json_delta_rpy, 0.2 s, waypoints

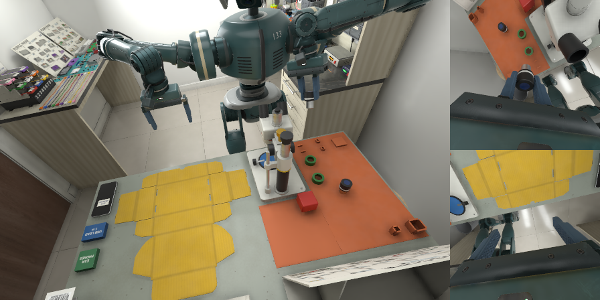R 320 -358 246, 0 0 -100, 0 -100 0, 110. L 335 107 245, 35 9 -93, -66 -69 -31, 32. Base. Camera 897 -208 667, -69 0 -73, 15 98 -14

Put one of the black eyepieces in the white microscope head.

{"right": {"position": {"x": 0.0, "y": -0.2, "z": -0.1}}, "left": {"position": {"x": -27.9, "y": -37.1, "z": 25.7}, "rotation": {"roll": -5.0, "pitch": -3.8, "yaw": 7.7}, "grip": 0.00}}
